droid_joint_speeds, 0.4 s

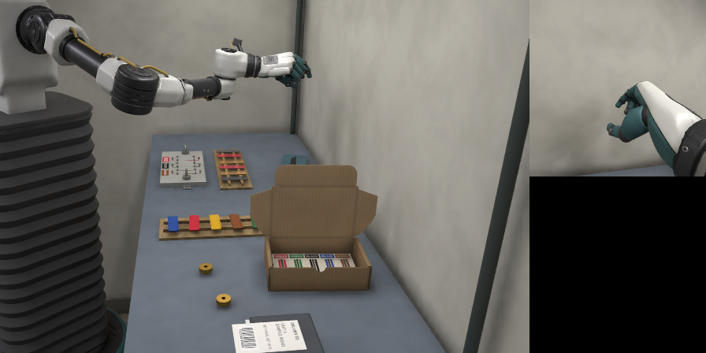R joints -7 75 100 -11 -47 118, 538 -597 345, 75 -21 -63, 32 -72 62, 23, tips 15 21 124, 15 74 126, 6 44 74, -10 40 66, -21 39 60. Torso joints 421. Base. Camera -664 -1540 652, 69 62 -37, 67 -74 3

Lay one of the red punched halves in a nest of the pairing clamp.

[0.05, -0.06, -0.02, -0.02, -0.01, -0.06, 0.77, 0.000, 0.000, 0.000, 0.000, 0.000, 0.000, 0.000, 0.000, 0.000, 0.000, 0.000, 0.000, 0.000, 0.000, 0.000, 0.000, 0.055, 0.242, 0.352]
